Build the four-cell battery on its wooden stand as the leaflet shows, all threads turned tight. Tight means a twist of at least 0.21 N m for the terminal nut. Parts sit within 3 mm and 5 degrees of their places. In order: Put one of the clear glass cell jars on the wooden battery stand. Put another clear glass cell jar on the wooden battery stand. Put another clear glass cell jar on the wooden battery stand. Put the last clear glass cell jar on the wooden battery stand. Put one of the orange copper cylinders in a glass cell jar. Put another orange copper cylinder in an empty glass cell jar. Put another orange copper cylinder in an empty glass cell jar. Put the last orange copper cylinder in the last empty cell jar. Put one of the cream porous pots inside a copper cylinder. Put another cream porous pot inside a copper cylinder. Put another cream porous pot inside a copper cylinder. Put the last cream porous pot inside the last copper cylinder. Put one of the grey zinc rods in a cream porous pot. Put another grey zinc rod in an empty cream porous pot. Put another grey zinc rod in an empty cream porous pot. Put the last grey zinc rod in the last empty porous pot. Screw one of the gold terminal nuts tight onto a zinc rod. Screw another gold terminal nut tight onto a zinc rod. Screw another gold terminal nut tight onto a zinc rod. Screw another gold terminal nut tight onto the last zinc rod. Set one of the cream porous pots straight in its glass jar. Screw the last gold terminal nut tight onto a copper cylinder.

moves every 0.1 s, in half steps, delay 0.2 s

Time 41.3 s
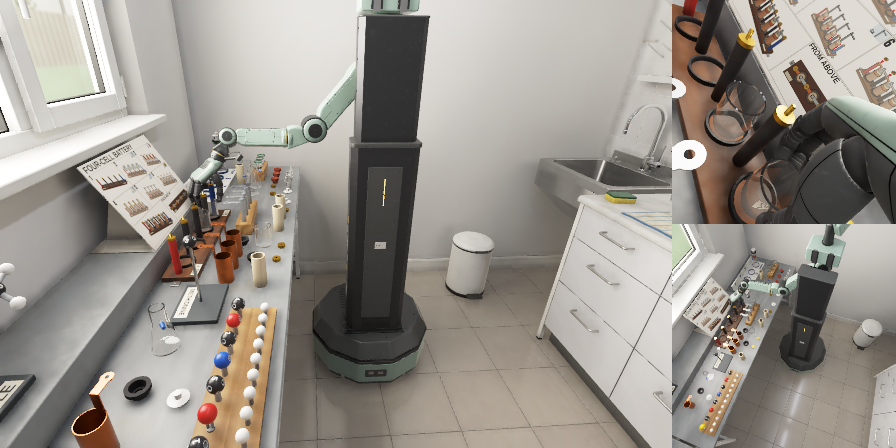C526 R376634577499600501427500431063t520514649i531596650m509597650r487550571e479570618

R500470506500502500500r500499506
R497450511500504500500r500499505
R493438524500512500500t500497500i500503500m500503500
R489434545500520500500t500494500i500507500m500507500r500499501
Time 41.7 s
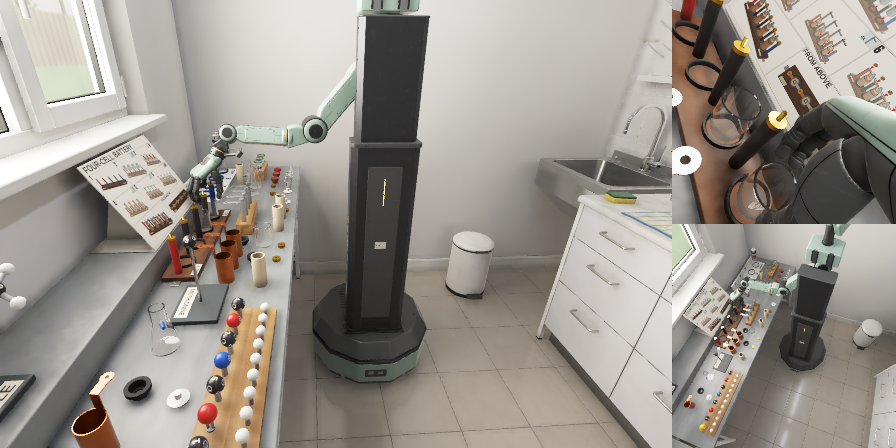C526 R376627578499600501426500433062t520515649i531597650m509597650r487549579e480571619

R486448562500528500500
R483474571499532499500
R483500568499530499500
R484510558501526499500
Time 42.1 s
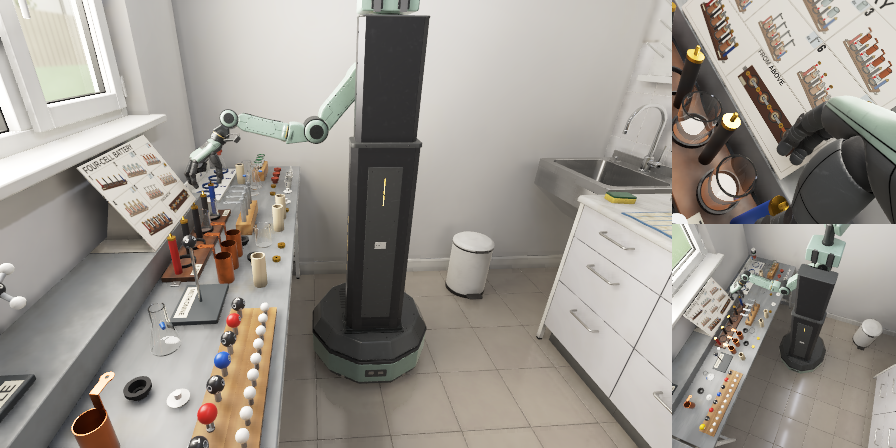C526 R373617591499600500414499449074t520510649i531603650m509603650r487548580e481572623

R489512545501520499500t500499500
R494508528500514500500
R497504514
R499500504501502501500
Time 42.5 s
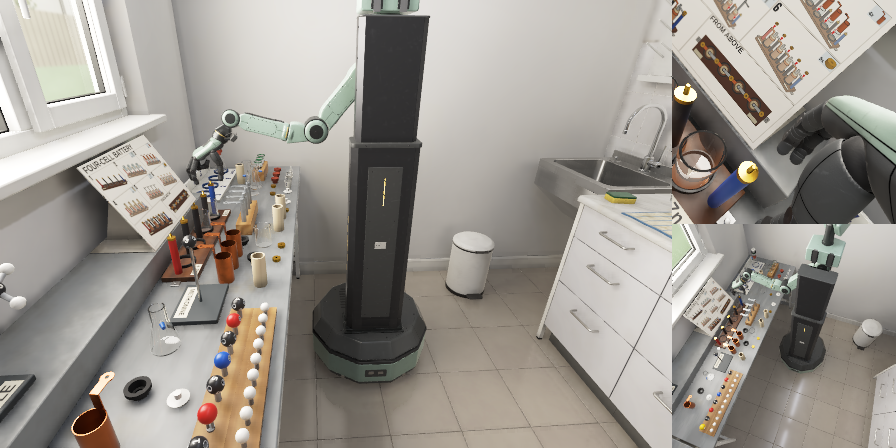C526 R370619601500600500407500463075t520509649i531603650m509603650r487548580e481573625

R499500501
hold
hold
B504500500
B514500501
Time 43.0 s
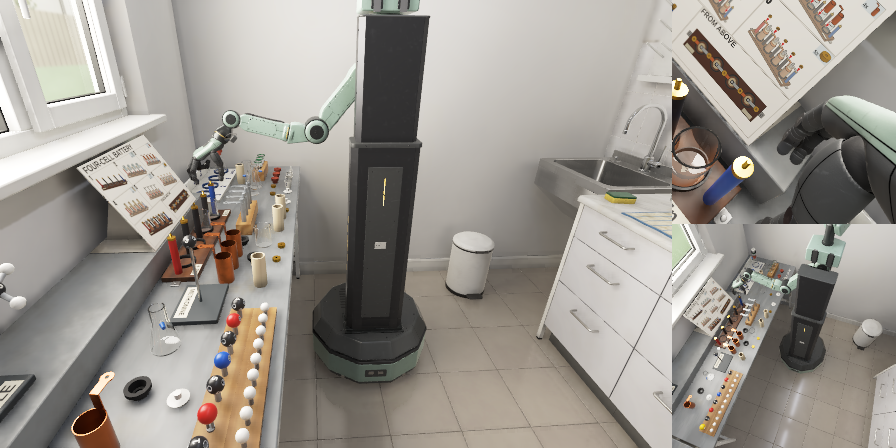C526 R370619602500600500407500464076t520509649i531603650m509603650r487548580e481573625

B527500502
B539500502
B547500503
B549500503
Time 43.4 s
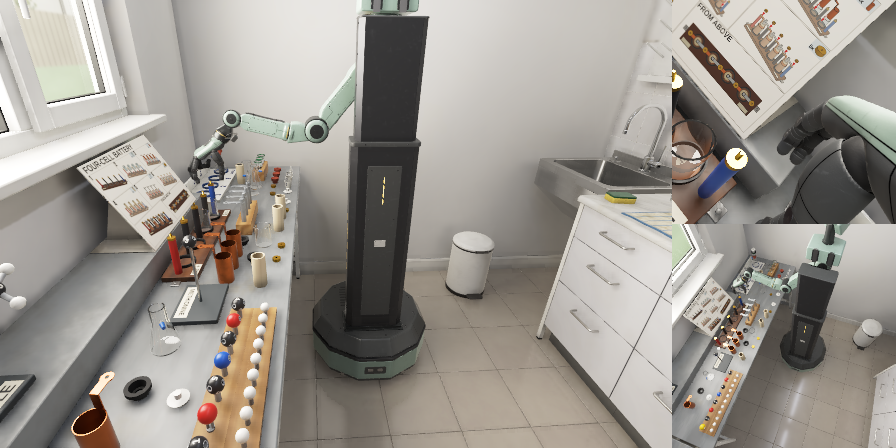C526 R370619608500600501407500463076t520509649i531603650m509603650r487548580e481573636

B545500503
R501500496 B536500502
B524500502
hold
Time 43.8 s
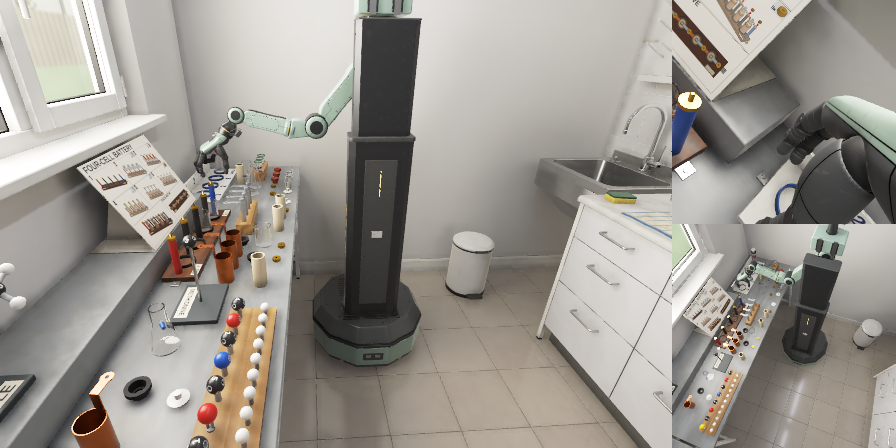C526 R368619629500600500407500463076t520509649i531603650m509603650r487548580e480573655

hold
hold
hold
hold
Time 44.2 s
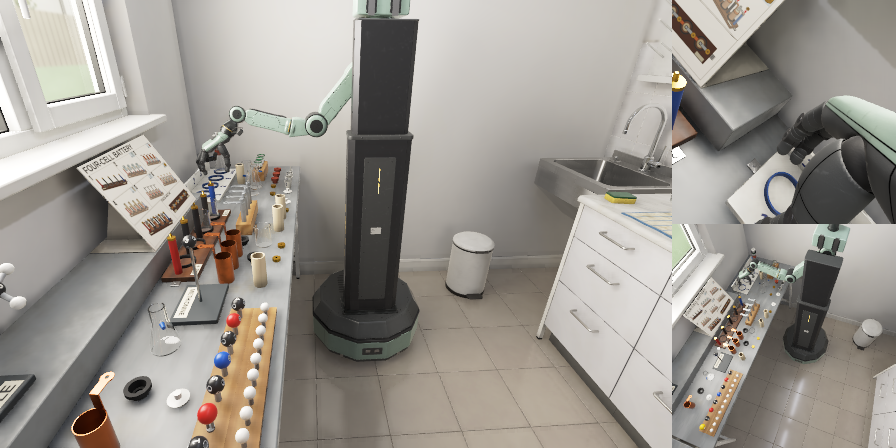C526 R368619632500600500407500462076t520509649i531603650m509603650r487548580e480573657

hold
hold
hold
hold
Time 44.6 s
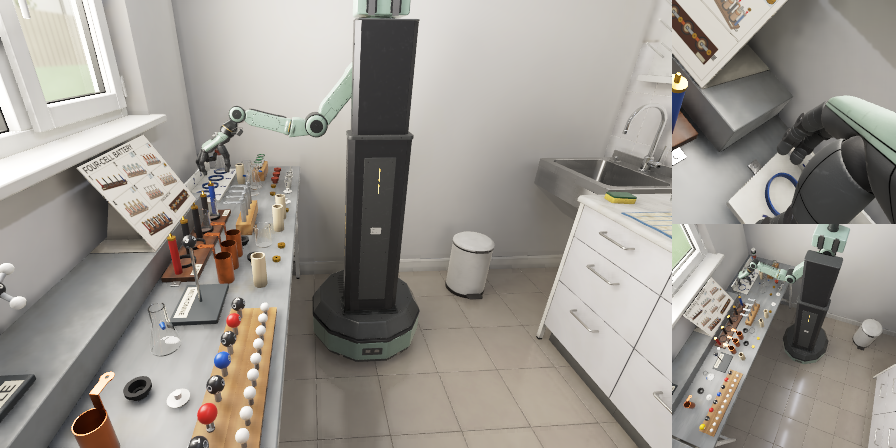C526 R368619632500600500407500462076t520509649i531603650m509603650r487548580e480573657

hold
R501500513500504500500
R503500525500510500500
R506500545500520500500
